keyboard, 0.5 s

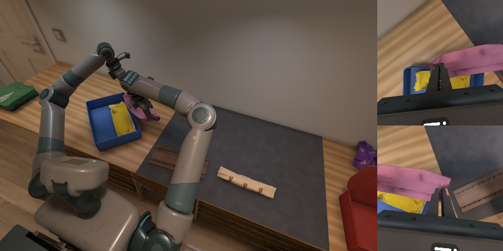R -179 744 733, 15 97 20, 64 6 -77, 8. L -311 739 924, 27 96 6, 60 -12 -79, 3. Base. Camera 1820, 3 74 67, 100 -3 0

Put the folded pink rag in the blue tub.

R> a95 f11 w9 e7 x1 L> a66 f11 w24 e8 z3
